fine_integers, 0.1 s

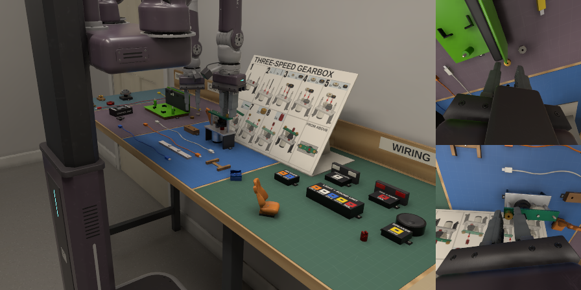R 313 -99 118, 0 0 -100, -25 97 0, 23. L 387 230 49, 1 0 -100, 87 -50 1, 29. Base. Camera -404 -1040 464, 55 76 -36, 81 -58 1
31319,-9938,11773,4002,-31144,-10,2254,38735,23004,4890,27201,15688,142,2935,0,0,0

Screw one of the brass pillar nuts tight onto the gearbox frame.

31252,-9906,11716,11245,-29300,-1,2254,38739,23033,4883,27201,15688,140,2935,4,-11,-2
